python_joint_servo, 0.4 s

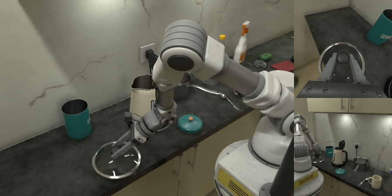R joints -63 52 -34 130 144 54 33, 406 324 84, 39 59 -71, 83 -55 0, 40. Torso joints 386. Camera -196 630 800, 65 -48 -59, -59 -80 0
arm.servo_j([-1.102, 0.911, -0.592, 2.271, 2.507, 0.943, 0.568])
arm.gripper.move(0.040)
torso.move(0.386)

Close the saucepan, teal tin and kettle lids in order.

arm.servo_j([-0.933, 0.840, -0.752, 2.454, 2.154, 1.197, 0.416])
arm.gripper.move(0.030)
